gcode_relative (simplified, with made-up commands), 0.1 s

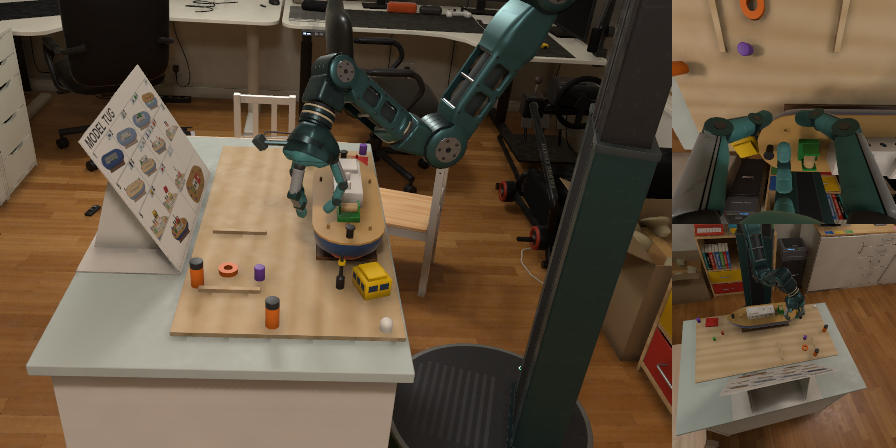R 418 279 132, 0 2 -100, -21 -98 -2, 39, tips 0 -25 152, 21 12 153, -29 17 153. Base. Camera 105 1292 716, 21 -84 -51, -96 -28 6

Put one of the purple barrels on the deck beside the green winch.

G91 G1 X11.7 Y18.3 Z-7.4 A-0.6 B0.1 C0.5 S31.4
M100 (thumb) 0.0 4.1 -1.0
M100 (index) -4.2 -1.8 -2.0
M100 (middle) -4.6 2.0 -1.0
